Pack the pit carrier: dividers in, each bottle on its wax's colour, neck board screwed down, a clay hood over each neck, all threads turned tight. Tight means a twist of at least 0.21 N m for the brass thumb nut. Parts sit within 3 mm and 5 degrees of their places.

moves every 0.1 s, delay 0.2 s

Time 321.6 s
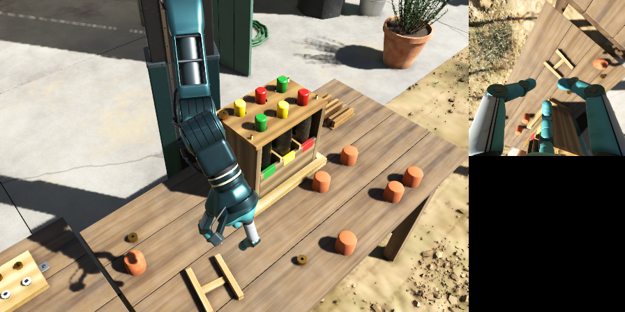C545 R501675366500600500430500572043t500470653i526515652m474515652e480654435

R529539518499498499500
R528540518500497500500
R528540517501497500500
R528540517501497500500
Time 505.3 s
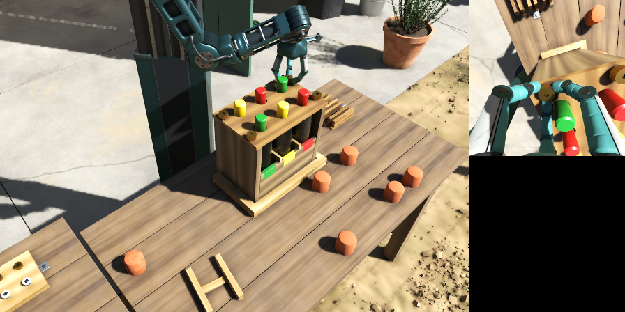C545 R545686521500600500488500401021t500480651i515509651m483510651e480650501

R499499500500557500500t500508497i487493494m514492493
R499499500500549499500t500504498i493496497m507496497
R500499501500532499500t500501500i499500500m500500499
R500499501500505500500t500499500i500500499m499500500
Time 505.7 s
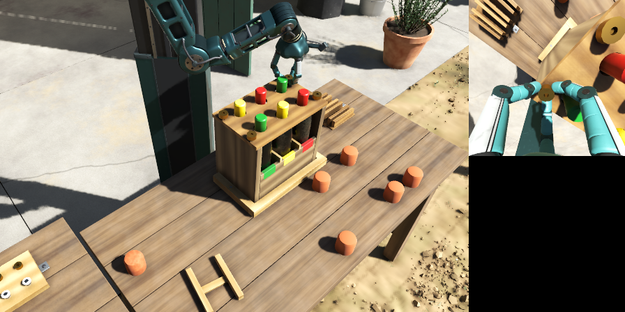C545 R544686521500600500426500433022t500480651i516509651m483510651e471653502

R500500500500473500500i500500499
R499500500500452500500t500500499
R500500500500444500500
R501499500500453500500t500504499i493496497m507496497
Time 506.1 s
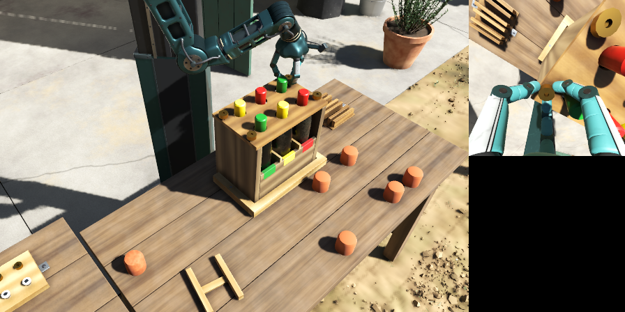C545 R544686521500600500446500416025t500478651i517510651m482511651e473652501

R501499500500471500500t500513495i482490490m517490491
R500500501500487500500t500519491i475485484m524486485
Rt500514494i481489489m519489489
R499499500500509500500
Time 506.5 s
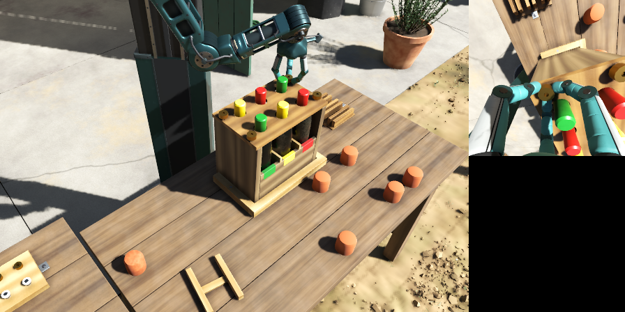C545 R545686521500600500491500400021t500481650i516509650m484510651e480649501

R499499500500527500500t500515493i479488487m522488487
R499500500500540500500t500518491i476486484m524486484
R499500500500545500500t500517491i477487485m523487485
R499499501500536499500t500517491i476486484m524486484
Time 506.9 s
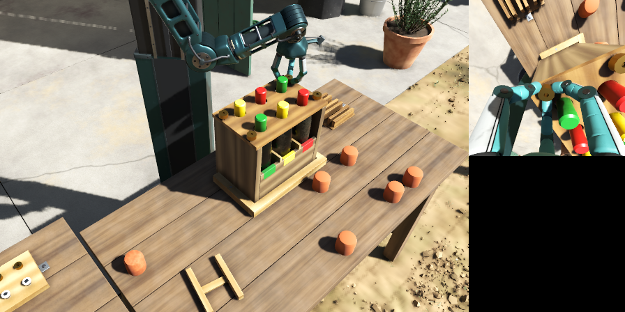C545 R545686521500600500460499408020t500481650i515509650m484509651e476651501

R500499501500519499500t500520489i473485481m527485481
R500499501m526485482
hold
hold
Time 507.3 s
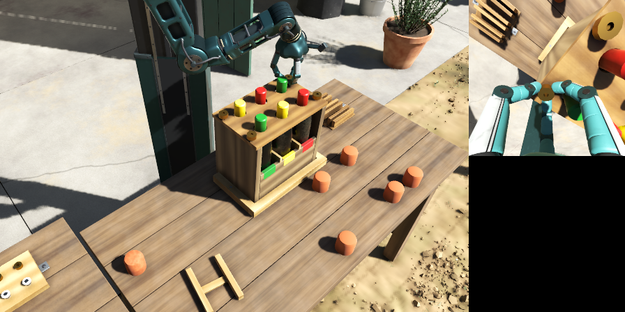C545 R544686521500600500433500425020t500481651i515509650m484509650e471653502

R500499501500512500500
R500499501500522500500
R500499501500518499500
hold
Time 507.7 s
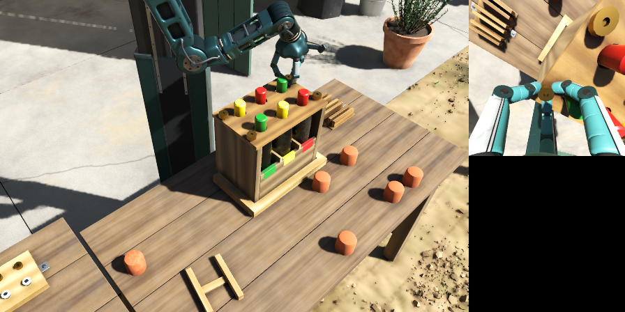C545 R544686521500600500423499436020t500481651i515509650m484509650e470653502

Ri474486482
hold
Rt500517492i480489488m519489488
Rt500506498i493496497m507496497
R502499501500498500500t500499500i501500500m499500500
R502500501500480501500t500499500
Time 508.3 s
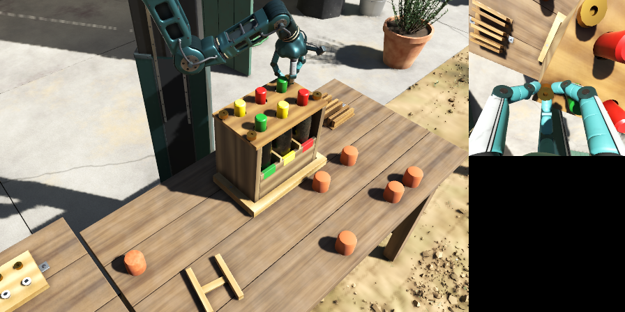C545 R544686521500600500420500440020t500480651i515509650m485509650e469653502

R501500501500461501500i500500499m500500499
R501500500500451500500
R501500500500451500500i498499499m501499500
R501500500500463500500t500510496i487493494m512493494
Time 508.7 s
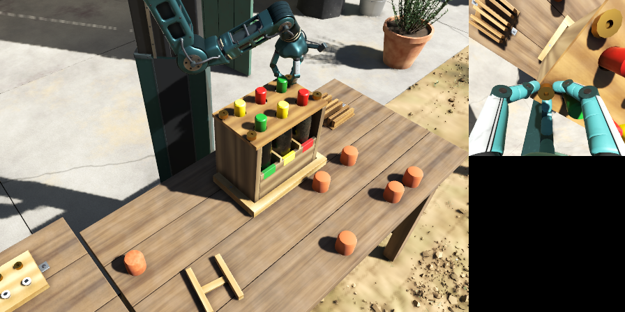C545 R544686521500600499447499415025t500478651i518510651m483510651e475652501

R501500500501478500500t500519491i477487486m523487486
R500500501501490500500t500522488i472484481m528484481
R500499501500500500500t500521489
R500499501500518500500m526485483
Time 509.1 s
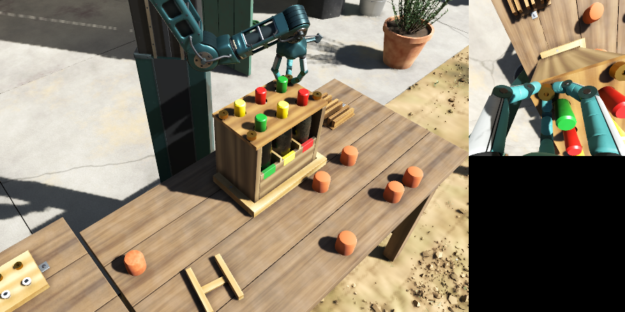C545 R544686521500600500491500400020t500480651i516509650m484509650e480649501

R500499501500535500500i474485482
R500499501500543500500
R501499501500543500500m526485482
R502499501500529499500
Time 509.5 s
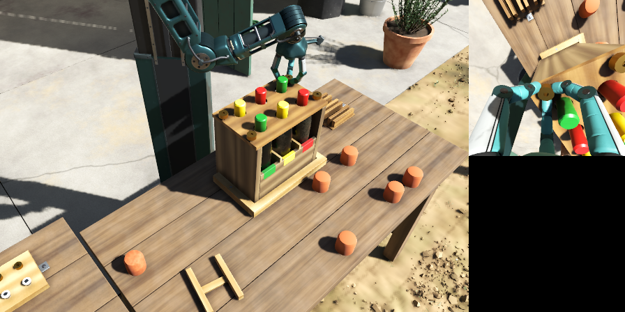C545 R544686521500600500461500408020t500480651i515509650m485509650e474652501

hold
R501500499500504500500
hold
hold
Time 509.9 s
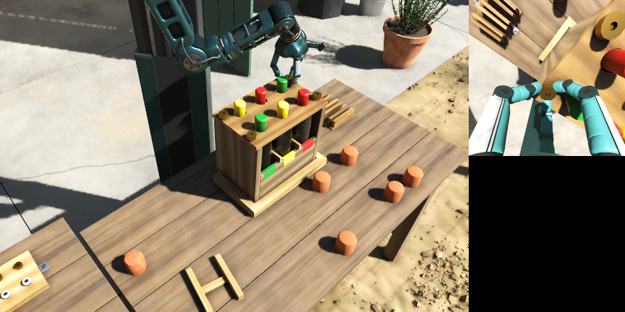C545 R544686522500600500435500424020t500482650i517510651m485509650e471653502

R501500498500513500500
R501500498500523500500
R500500499500518500500t500519490i472483480
R499500500500508500500
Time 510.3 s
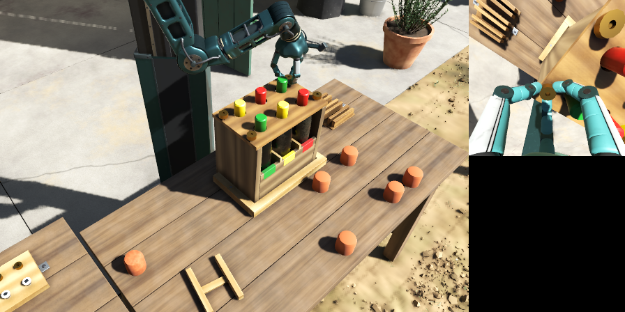C545 R545686522500600500426500432020t500482650i516509651m484510651e470653502

hold
Rt500518490i475486482m529484481
Rt500514493i480489487m523488487
Rt500505498i493496497m508496497
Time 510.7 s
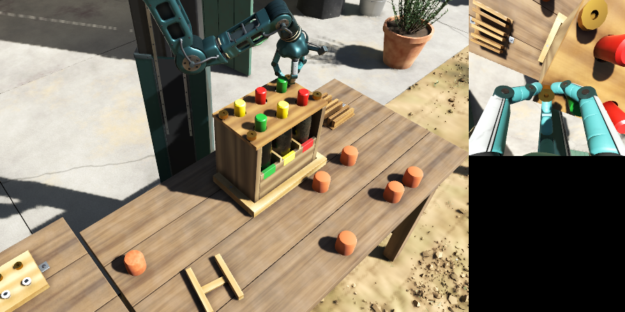C545 R545686521500600500420500440019t500483650i514508650m482510651e470653502

Rt500499500i501500500m500500501
R498500501t500499500m499500500
Rt500498500i501501500m499501500
hold
Ri500500499m499500499
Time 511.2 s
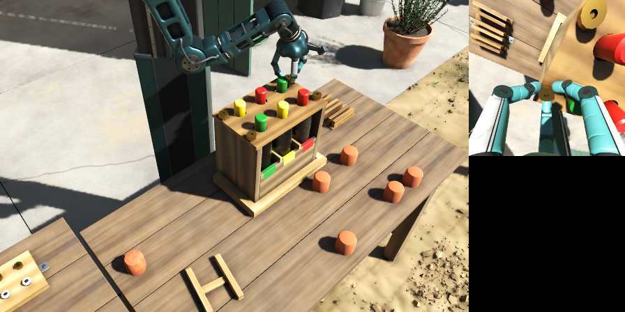C545 R545686521500600500419500441024t500480651i517510651m481511652e470653502

hold
R500499501i499499499
R500495501500497500500t500500499
R499489500500493500500i498499499
R500481500500488499500
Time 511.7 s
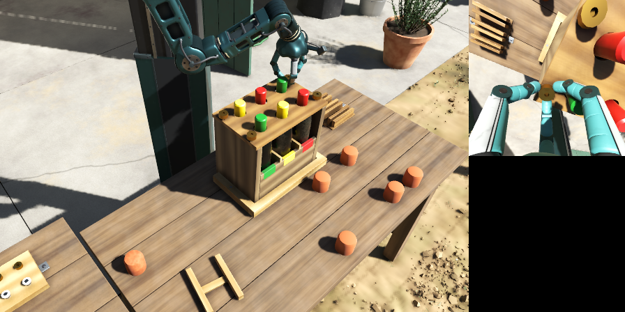C545 R544686522500600500420500440026t500479651i518511651m480511651e470653503

R500475500500486500500t500498500i500500499m498501500
R500471499500486500500t500489502i510506501m492505501
R499471498500489500500t500483502i516509502m487508501
R495477491501496501500t500482502i517510502m486508501
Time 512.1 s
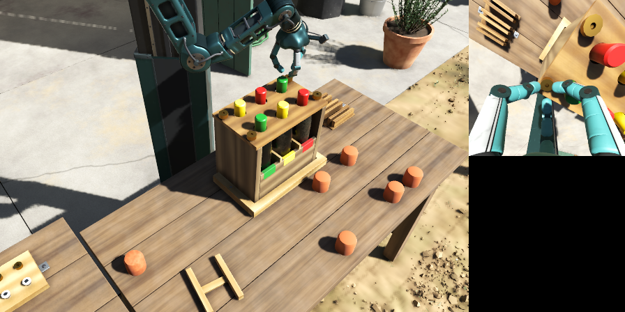C545 R544676521501600500433500426030t500476650i519511650m478513651e475651502

R490485482502504502500i512507501m490506501
R482491470504511502500
R475496461505515502500
R469499456505516502500t500499500
